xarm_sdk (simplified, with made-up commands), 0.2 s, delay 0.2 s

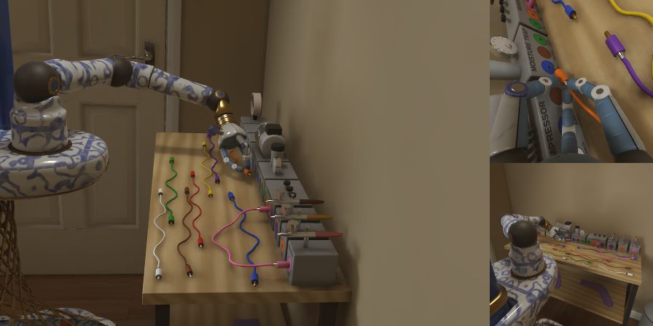R 618 111 34, 28 -71 -64, -23 60 -77, 17, tips 0 -32 146, 9 -4 145, -8 -3 145. Base. Camera 405 -1501 660, 13 93 -35, 99 -11 6
arm.set_servo_cartesian([617.9, 110.6, 33.5, -129.9, 0.3, -158.6])
arm.set_gripper_position(102)
arm.move_thumb(0.0, -31.7, 146.3)
arm.move_index(8.6, -4.0, 145.5)
arm.move_middle(-7.5, -3.4, 145.0)
base.move(0.0, 0.0, 0.0)

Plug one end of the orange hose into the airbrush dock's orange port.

arm.set_servo_cartesian([617.6, 109.6, 47.3, -129.8, 0.3, -158.7])
arm.set_gripper_position(91)
arm.move_thumb(0.0, -32.3, 145.8)
arm.move_index(-4.3, -9.2, 138.4)
arm.move_middle(4.0, -3.1, 139.9)
base.move(0.1, 0.0, 0.0)
